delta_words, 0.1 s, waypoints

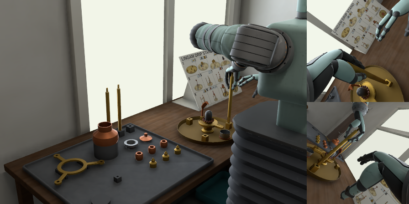R 448 546 1572, -62 78 -12, -76 -63 -15, 81, tips 13 -9 103, 20 89 104, 5 89 105. L 345 490 1462, -1 100 0, 45 1 -89, 7, tips 13 -27 105, 20 -47 106, 6 -47 105. Base. Camera 698, 0 36 93, 100 0 0

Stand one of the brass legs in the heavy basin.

R right 0t500499500m500500500 L right 3 near 1 tipaway 1 close 7t502487496i498508497m500505498 B500500500
